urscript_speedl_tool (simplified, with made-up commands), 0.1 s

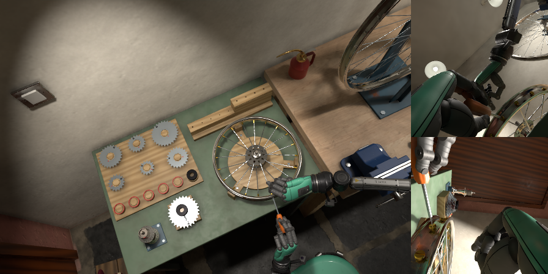R 102 1034 265, -76 42 50, -64 -31 -71, 0, tips 21 44 80, 18 46 124, 6 44 75, -10 40 66, -23 39 60. L 140 1127 150, -26 -21 94, -40 91 10, 11, tips 15 -32 124, 24 -58 125, 6 -58 125, -10 -43 56, -22 -41 51. Base. Camera 1181, -10 91 39, 99 11 0

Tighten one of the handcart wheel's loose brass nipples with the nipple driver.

right: speedl(in_tool([0.000, 0.000, 0.000, 0.00, 0.00, 0.00]), a=5)
right: rq_move(255)
right: set_thumb([0.000, 0.000, 0.000])
right: set_index([0.000, 0.000, 0.000])
right: set_middle([0.000, 0.000, 0.000])
right: set_ring([0.000, 0.000, 0.000])
right: set_little([0.000, 0.000, 0.000])
left: speedl(in_tool([0.000, 0.000, 0.000, 0.00, 0.00, 0.00]), a=5)
left: rq_move(255)
left: set_thumb([0.000, 0.000, 0.000])
left: set_index([0.000, 0.000, 0.000])
left: set_middle([0.000, 0.000, 0.000])
left: set_ring([0.000, 0.000, 0.000])
left: set_little([0.000, 0.000, 0.000])
set_base([0.000, 0.000, 0.00])
